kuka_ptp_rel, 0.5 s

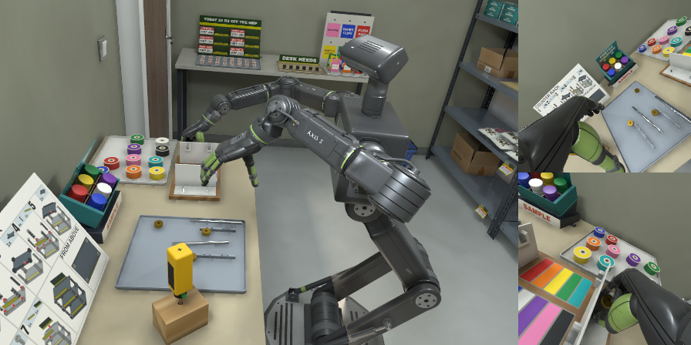R joints 85 49 -94 83 81 -43 34, 605 -210 892, -4 26 -97, 99 17 0, 16, tips 16 27 124, 16 73 126, 6 44 74, -10 40 66, -21 39 60. L joints -1 110 29 122 98 -73 42, 392 326 1130, 0 0 -100, -100 0 0, 96, tips 15 12 123, 21 -106 124, 4 -106 125, -13 -107 122, -28 -104 102. Torso joints 384. Base. Camera 304 1177 1652, 2 -87 -50, -99 -8 9

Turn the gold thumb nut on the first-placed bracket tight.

R: PTP_REL {A1 -1.13, A2 -4.35, A3 2.35, A4 -9.49, A5 4.65, A6 -0.84, A7 -7.65}
R: GRIP(15.6)
R: SET_index({index_x -0.4, index_y -2.1, index_z -0.1})
L: PTP_REL {A1 0.12, A2 -0.15, A3 -0.04, A4 0.02, A5 -0.04, A6 -0.10, A7 -0.06}
SET_base({forward -0.2, left -0.5, turn_left -0.13})
